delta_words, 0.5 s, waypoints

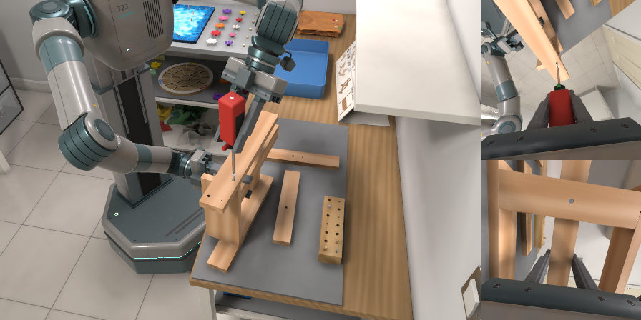R 10 869 763, 91 0 -41, 0 -100 0, 50. L -30 596 651, -38 82 -42, 74 0 -67, 42. Base. Camera 1818, -1 71 71, 100 1 0

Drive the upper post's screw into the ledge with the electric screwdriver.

R up 2 tipaway 0 close 10 L left 1 down 20 tipaway 1 close 10 B500500500
